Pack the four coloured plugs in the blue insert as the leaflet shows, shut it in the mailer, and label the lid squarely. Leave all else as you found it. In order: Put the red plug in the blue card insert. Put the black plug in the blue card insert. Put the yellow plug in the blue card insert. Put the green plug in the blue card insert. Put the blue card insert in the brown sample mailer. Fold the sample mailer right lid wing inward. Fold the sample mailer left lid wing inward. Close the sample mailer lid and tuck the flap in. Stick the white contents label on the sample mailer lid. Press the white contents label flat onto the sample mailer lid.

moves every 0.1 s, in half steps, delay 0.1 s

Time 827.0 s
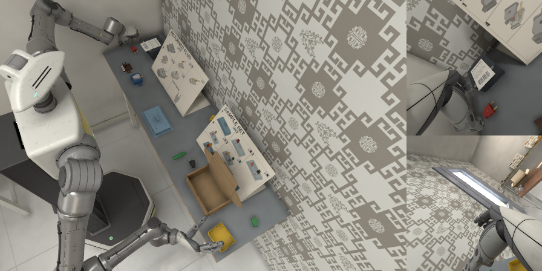C561 R538793298586491551550488414104t509490633i525612635m507613635r489613631e413773254 L423821587485596524416501446031t513483634i517417636m507453580r489457571e348723523

L490522527485480489500t500501500m500500501
L492528531483480487500i499496500m500500501
L494532530487482489500t500499500
L496536524491484491500r499500500
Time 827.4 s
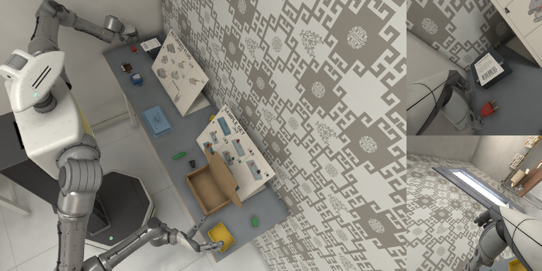C561 R538793298586491551550488414104t509490633i525612635m507613635r489613631e413773254 L422827593491599511424500435030t513482634i516418635m507453581r490457571e352726523

L499542514494490496500
L501544508496494498500
L502542504
L502536502
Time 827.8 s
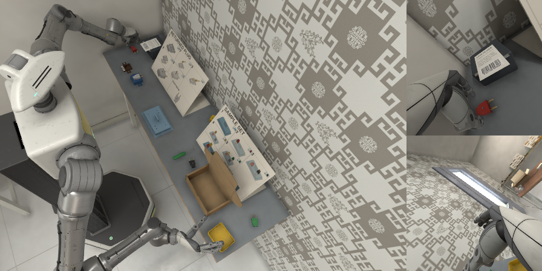C561 R538793298586491551550488414104t509490633i525612635m507613635r489613631e413773254 L422836596494600505429499430029t513481634i516418635m507453581r489457571e358733523

L502528500
L500520498
L498512498
L500506498
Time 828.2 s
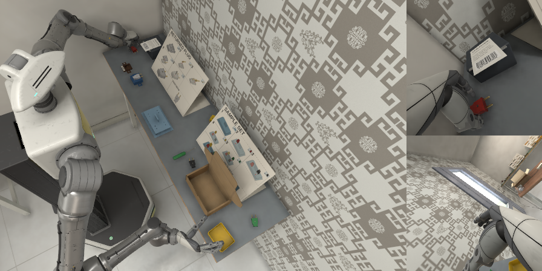C561 R538793298586491551550488414104t509490633i525612635m507613635r489613631e413773254 L422842596494600505429499430029t513481634i516418635m507453581r489457571e362739522

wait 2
L498498498
hold
Lt500499500i500501500
Lt501496500i500505500
L500496496502500500500
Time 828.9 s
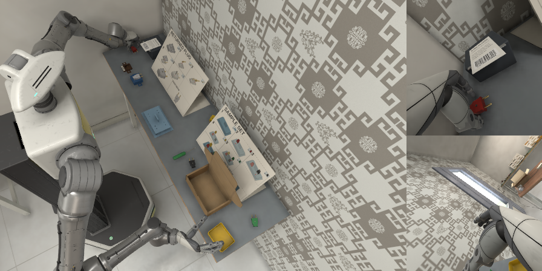C561 R538793298586491551550488414104t509490633i525612635m507613635r489613631e413773254 L422843596494600506429500430029t513481634i516418635m507453581r489457571e363740522

Lt501496500i500504500
L498498498500500500500t501497500i500504500
Lt501497500i500504500
Lt501497500i500504500
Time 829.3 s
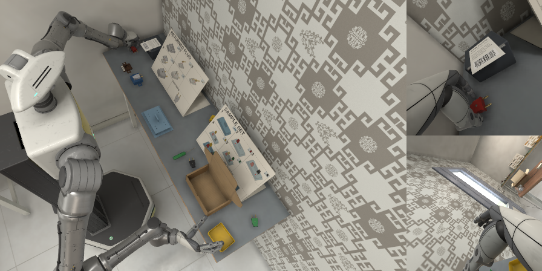C561 R538793298586491551550488414104t509490633i525612635m507613635r489613631e413773254 L422843596494600506429500430022t514476634i516423635m507453581r489457571e362740522

Lt501497500i500504500
Lt501497500i500504500
Lt501497500i500504500
Lt501497500i500504500
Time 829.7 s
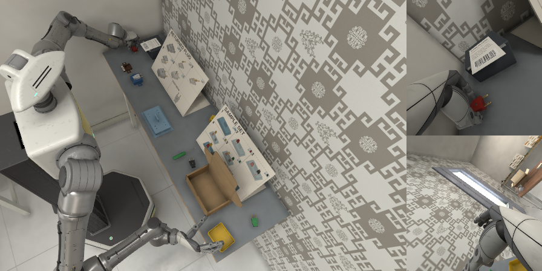C561 R538793298586491551550488414104t509490633i525612635m507613635r489613631e413773254 L422843596494600506429500430016t515473634i517427635m507453581r489457571e362740522

Lt500501500i500501500
Lt500494499i500507498m500500499r500500499
Lt501488497i502513496m500500496r500500497
Lt501483496i502516495
Lt501484496m500500496r500500497
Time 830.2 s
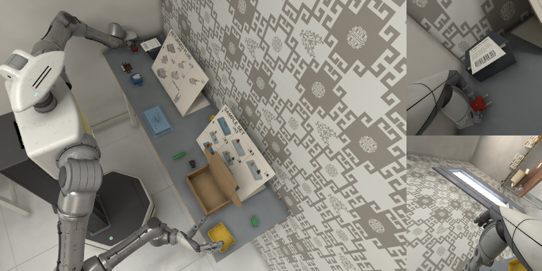C561 R538793298586491551550488414104t509490633i525612635m507613635r489613631e413773254 L422843596494600506429500430014t515471634i517430635m507453579r489457570e362740522

Lt501483496m500500497r500500497
Lt501483496m500500497r500500497
Lt501484496m500500497r500499497
L498496498t501484495i502516495m500500497r500499497
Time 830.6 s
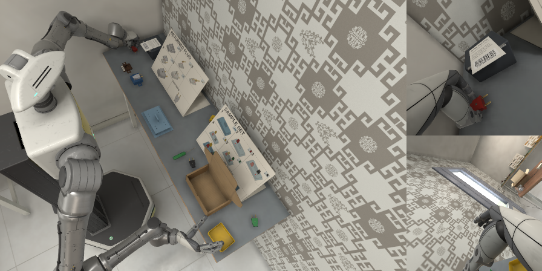C561 R538793298586491551550488414104t509490633i525612635m507613635r489613631e413773254 L422843596494600506429500430013t515470634i517430635m507453575r489457566e362740522

L496490496t501484495m500500497r500499497
L495482492t501484495m500500497r500499497
L489468483t501484496m500500497
L484456471t501484496m500499497r500499498e456460503
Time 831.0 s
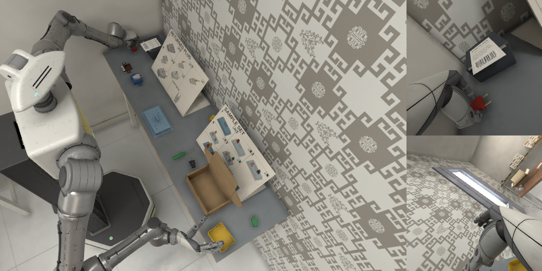C561 R538793298586491551550488414104t509490633i525612635m507613635r489613631e413773254 L422842596493600506429500430013t515470634i516430635m507453571r489455562e361739522

L488450451500504500500t501484496r500499499e446450500
L499448430498508498500t501484496m500499499r500499499e440454496
L517454411498512498500t501484496
L531462400498516500500t501484496
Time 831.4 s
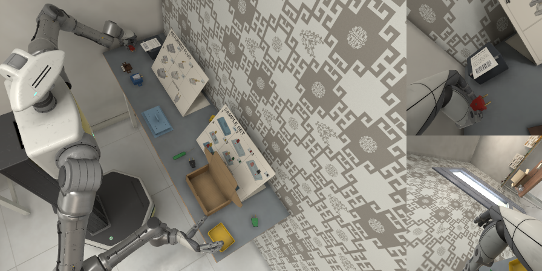C561 R538793298586491551550488414104t509490633i525612635m507613635r489613631e413773254 L420832587494600507427500431013t515471634i516430635m507452568r489454560e349731522

L546472393500520500500t501484496
L554480390498522500500t501484496
L556488388498522500500t500484496
L556492388498522500500t500484496
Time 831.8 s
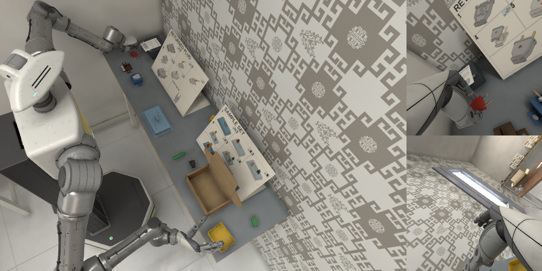C561 R538793298586491551550488414104t509490633i525612635m507613635r489613631e413773254 L429826565495600508419500442013t515471634i516430635m507452568r489454560e343727520

L556500386498522500500t500484496e514518501
L558504388498522500500t500484496e520524501
L558512388498522500500t500484496e526536500
L556516390498522500500t500484495e532542498
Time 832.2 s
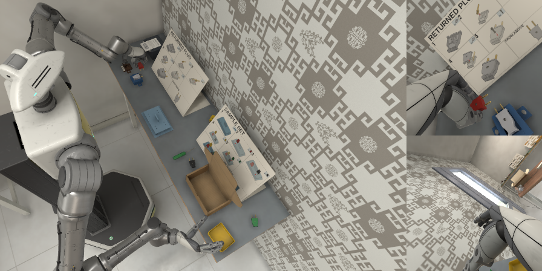C561 R538793298586491551550488414104t509490633i525612635m507613635r489613631e413773254 L441826542496600508411500455013t515471634i516431635m507452568r489454560e345731520

L556522392500522498500t500484495e536548497
L556524394500522498500t500484496e541554493
L549530403498520500500t500484496
L540532417498516500500t500484496
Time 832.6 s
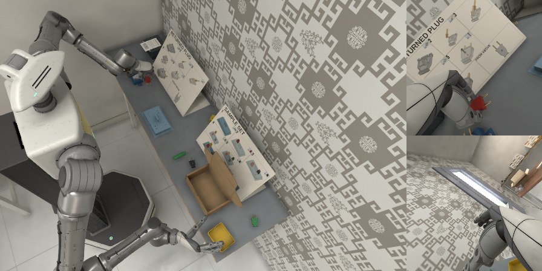C561 R539793298586491551550488414104t509490633i525612635m507613635r489613631e413773254 L453831520497600509405500470013t515471634i516430635m507452568r489454560e353741520

L529538438500512500500t500484496
L519536459500508500500t500484496
L510530479t500484496
L503524492t500484496
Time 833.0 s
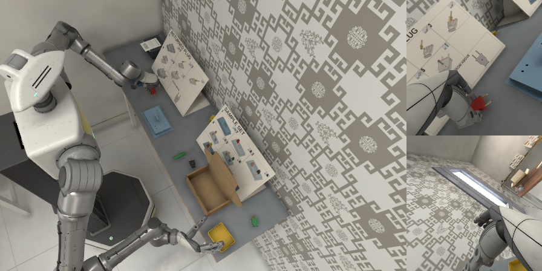C561 R539793298586491551550488414104t509490633i525612635m507613635r489613631e413773254 L460839506498600509402500479013t515471634i516431635m507452568r489454560e359751516

L498516498t500484495
L498508500t500484495
Lt500484496
Lt500484496
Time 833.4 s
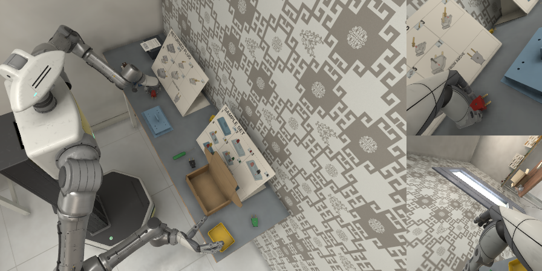C561 R538793298586491551550488414104t509490633i525612635m507613635r489613631e413773254 L461843506498600509402500479013t515470634i516430635m507452568r489454560e360754515

Lt499484496
Lt499484496
Lt499484496
Lt499484496
L498500500t499483495
Lt499483495
Lt499484495
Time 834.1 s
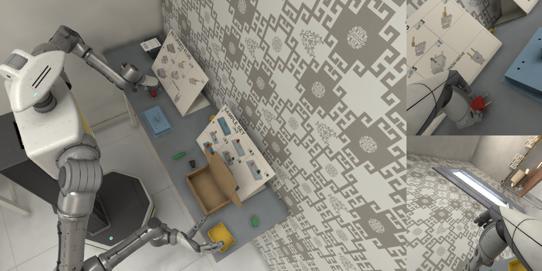C561 R539793298586491551550488414104t509490633i525612635m507613635r489613631e413773254 L461843506498600508402500479013t515471634i516430635m507452568r489454560e360755515

L498498500t499484495
Lt499484496
Lt499484496
Lt499492498i501508498
Lt500500499i500500501
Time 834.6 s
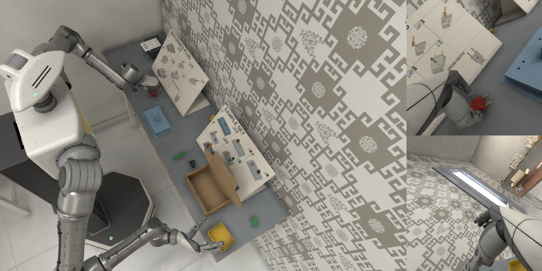C561 R539793298586491551550488414104t509490633i525612635m507613635r489613631e413773254 L461843506498600508402500479013t515471634i516430635m507452568r489454560e360755515

Lt500501500i500499500
L498498500498500498500
L498498500492500497500t500501500i500500499
L498498502486500497500i500499500
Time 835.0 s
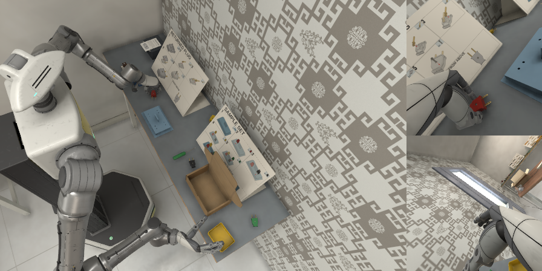C561 R539793298586491551550488414104t509490633i525612635m507613635r489613631e413773254 L461843506498600507402500479016t515473634i516429635m507452568r489454560e360755515

L498496504476500496500t499504500i500495500m500500501r500500501
L497498508464498495500t499508500i500491500m500501506r500502505
L497498510456498495500t499506500i500492500m500502508r500501506
L499498508450500494500m500502508r500501506
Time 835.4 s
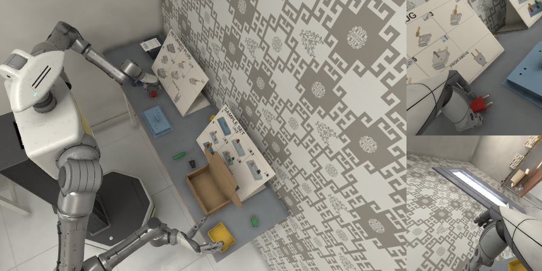C561 R538793298586491551550488414104t509490633i525612635m507613635r489613631e413773254 L461843506501599487402498478025t514478634i516422635m507453571r489455563e359750517

L497500508446498494500i500498500m500500506r500501506
L499502510446496492500m500499504
L499502514452496493500r500501503e602436526
L497500516460498495500e583466510
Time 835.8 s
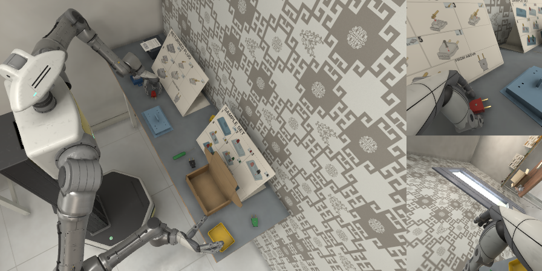C561 R538793298586491551549488414104t509490633i525612635m507613635r489613631e413773254 L461843506507587451402496478028t514480634i516419635m507453579r489456570e371737523

L494500506468500498500m500500501e560492500
L496500502478500496500
L498500498486500497500
L498500498494500500500
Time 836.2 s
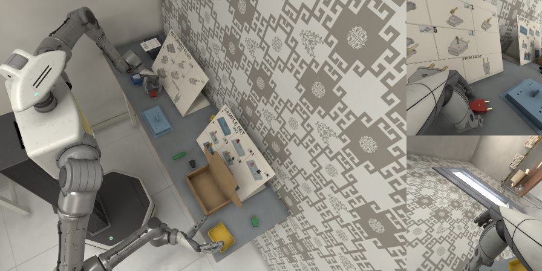C561 R539793298586491551550488414104t509490633i525612635m507613635r489613631e413773254 L461843507510575435402494479028t514480634i516419635m507453580r489457571e384733524

L500498498
hold
hold
L498500496500502500500t500498500i500503500
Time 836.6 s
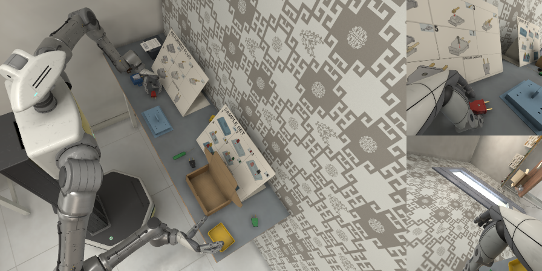C561 R539793298586491551550488414104t509490633i525612635m507613635r489613631e413773254 L461843507509574433402493479028t514480634i516419635m507453580r489457571e385734524

L500500496500504500500t500496500i500504500
L500498496500504500500i500504500
L500498496500504500500t500497500i500504500
Lt500497500i500504500
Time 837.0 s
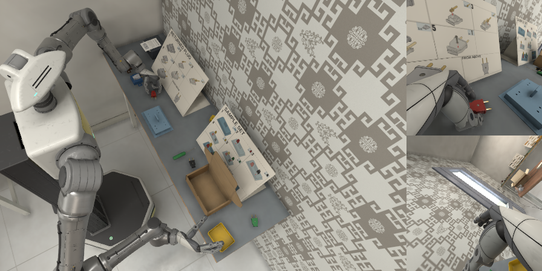C561 R539793298586491551550488414104t509490633i525612635m507613635r489613631e413773254 L461843507508574433402493481023t514476634i516422635m507453580r489457571e386734524

L500500498502502500500i500504500
Lt501497500i500504500
Li500504500
Lt501497500i500504500
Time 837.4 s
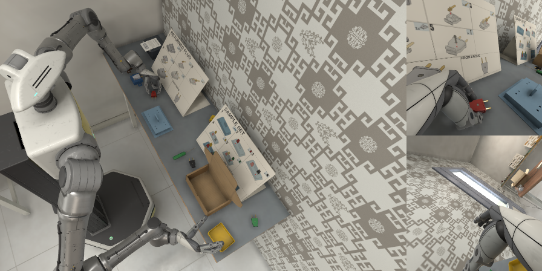C561 R538793298586491551550488414104t509490633i525612635m507613635r489613631e413773254 L461844507507574434402493482017t515474634i516427635m507453580r489457571e387734524

Li500504500
Lt500497500i500504500
Lt500497500i500505499m500500499
Lt500491498i501510497m500500497r500500497
L498498498t501486497i502514496m500500496
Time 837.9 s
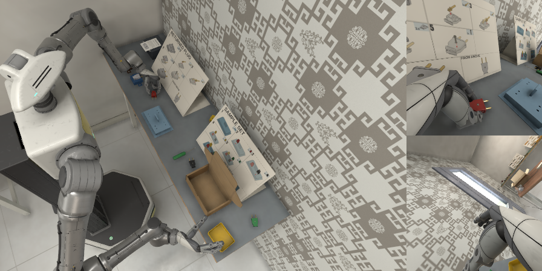C561 R538793298586491551550488414104t509490633i525612635m507613635r489613631e413773254 L461844507507574434402493482015t515472634i516430635m507453580r489457571e387734524

Lt500491498i501507498r500500497
Lt500494499i501505499m500500497r500500497
Lt500494499m500500497r500500497
L498492500t500494499m500500497r500499497
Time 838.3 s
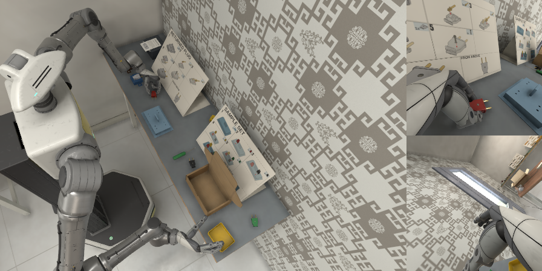C561 R538793298586491551550488414104t509490633i525612635m507613635r489613631e413773254 L461844506507574434402493482014t515472634i517430635m507453575r489457566e387734524

L498484498500502500500t500494498m500500497r500499497
L498476494504504498500t501492498i501508498m500500497r500499497
L497470488510506495500
L494468477519512489500t501492499m500499497r500499498
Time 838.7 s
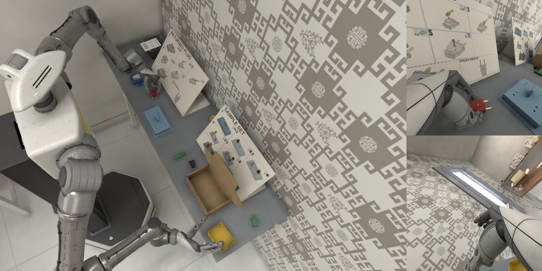C561 R539793298586491551550488414104t509490633i525612635m507613635r489613631e413773254 L461840506506576435401494484014t515471634i517430635m507453571r489455563e386731525

L488468467527518486500
L487470457537524483500
L484474449544528479500
L484476447546532475500
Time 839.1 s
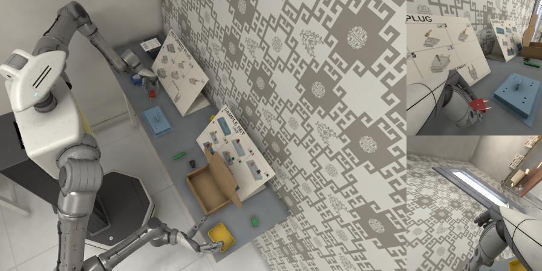C561 R538793298586491551550488414104t509490633i525612635m507613635r489613631e413773254 L459835499507588453400507499014t515471634i517430635m507452569r489455561e375729526

L482478447546532475500t500491498i501509498r500499500
L484478447546532475500t500491498
L484480447548530475500t500490497i501511497m500500499
L484480447548530475500t501488497i502512497r500500499
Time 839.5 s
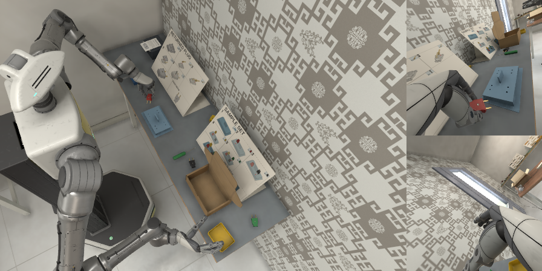C561 R538793298586491551550488414104t509490633i525612635m507613635r489613631e413773254 L456831490515597483406520527014t515471634i517430635m507452569r489454561e356738521

L484482449546530475500t501486497i502514496
L484482449546532475500t501488497i502512496
L482484449548532475500t500490498i501510497
L480486446548530475500t501488497i502512497
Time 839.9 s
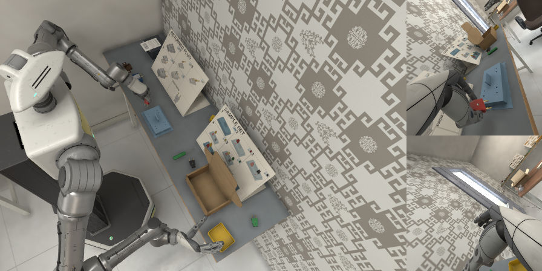C561 R539793298586491551550488414104t509490633i525612635m507613635r489613631e413773254 L453827480532594512418521554014t515471634i517431635m507452568r489454560e344748514

L480486446546530475500t501486496i502514496
L482488451546530477500t501485496i502516495
L483492455544528479500t501483496i502517495
L485502463535524483500t500486497i502515496
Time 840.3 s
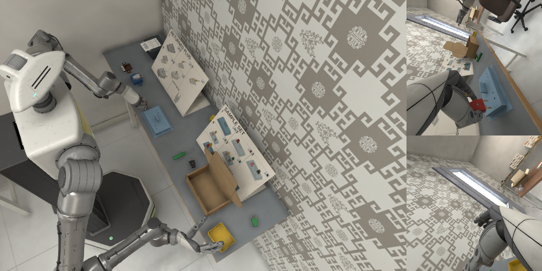C561 R538793298586491551550488414104t509490633i525612635m507613635r489613631e413773254 L451824471551579533435510575013t515471634i516431635m507452568r489454560e336756507

L488512469527518486500t500488497i502513496
L491522481517512491500t500489497i502511497
L495526490508508495500t500493498i501508498
L498522496t500492498
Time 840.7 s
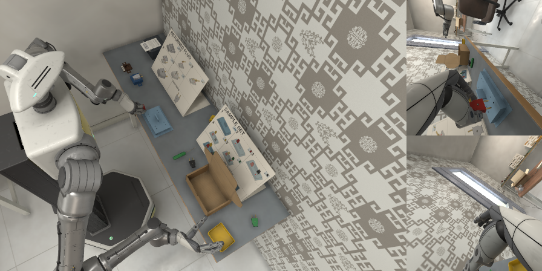C561 R538793298586491551550488414104t509490633i525612635m507613635r489613631e413773254 L449826465562567540445501584014t515471634i516431635m507452568r489454560e331762500

L498514500t500492498r500500501
L500506500t500492498i501507498
Lt500492498m500500501
Lt500492498
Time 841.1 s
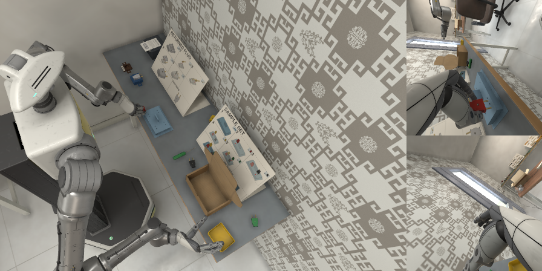C561 R538793298586491551550488414104t509490633i525612635m507613635r489613631e413773254 L449829465563567539446501584014t515472634i516430635m507452568r489454561e330764497

L498500500t500492498
Lt499492499i501508498
L502500498t499492499
L506502496502500498500t499492499
L508504495t499492498
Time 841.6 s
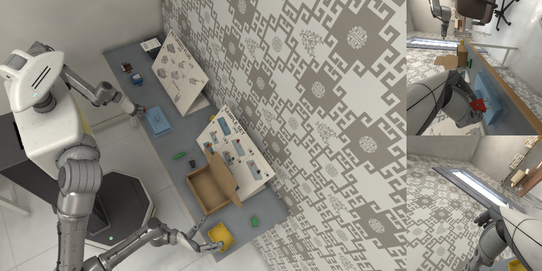C561 R538793298586491551550488414104t509490633i525612635m507613635r489613631e413773254 L449829465563567539446501584014t515471634i516430635m507452569r489454561e331765497

L508504495t499492498
L508502495t499492498
L508502495500500498500t499492498
L508504495t499492498
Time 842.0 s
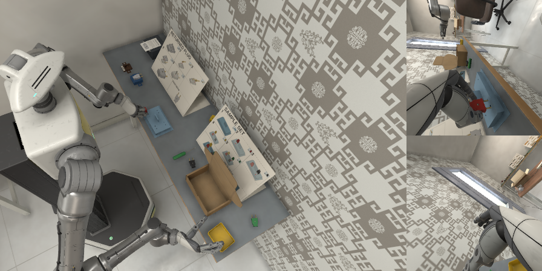C561 R538793298586491551550488414104t509490633i525612635m507613635r489613631e413773254 L452830464564566540446501584014t515471634i516430635m507452569r489454561e332767497

L508504495t499492498
L508504499t499492498
L508504501t499492498
L508504501t499492498
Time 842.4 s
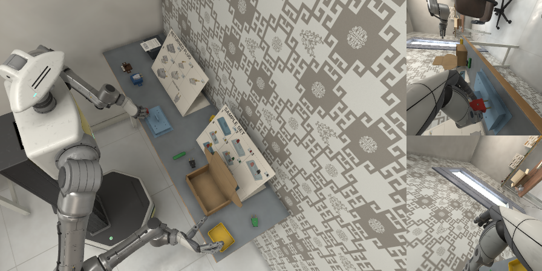C561 R538793298586491551550488414104t509490633i525612635m507613635r489613631e413773254 L454831463564566540446501584014t515471634i516430635m507452569r489454561e334769496

L508502501t499492498
L508502501t499492498
L506502500t499492498
L504504498t499491498i501509498
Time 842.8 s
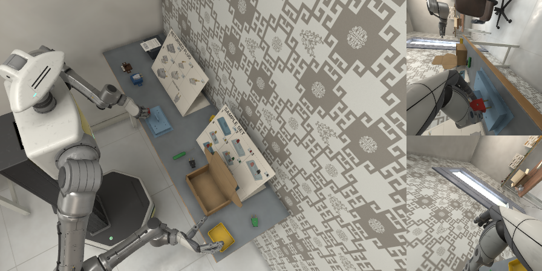C561 R538793298586491551550488414104t509490633i525612635m507613635r489613631e413773254 L456832464564565540446501584014t515472634i516430635m507452569r489454561e336770496

L504506498t500489498i502510498
L502510500t500487497i502511497m500500499r500500499
L502512500t499489497i502510497
L500510500t499492498i501508498
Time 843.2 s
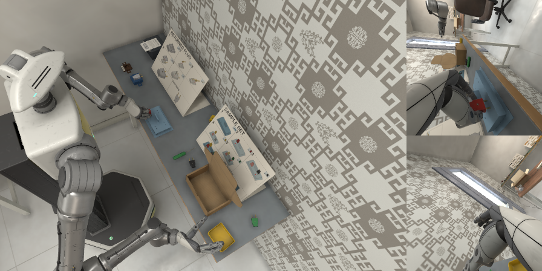C561 R539793298586491551550488414104t509490633i525612635m507613635r489613631e413773254 L456834464564566540446501584014t515471634i517430635m507452568r489454561e337771496

L498510500t499492498
L498510500t499492498m500500501r500500501
L498510500t499492498
L498510500t499492498
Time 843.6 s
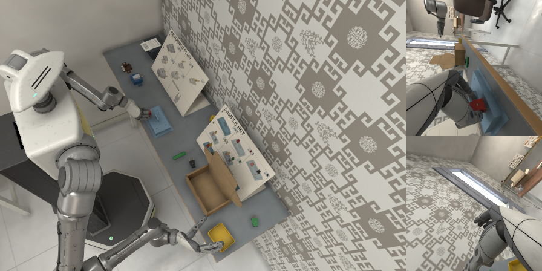C561 R538793298586491551550488414104t509490633i525612635m507613635r489613631e413773254 L457836464564566540446501584014t515472634i517430635m507452568r489454561e337772494

L498508500t499492498
Lt499491498
Lt499489498i501510498
Lt500487497i502512497m500500499r500500499
Lt500485496i502514496
R500498502 Lt500482495i503515495
R499496510498496498500 Lt500482495i503516495
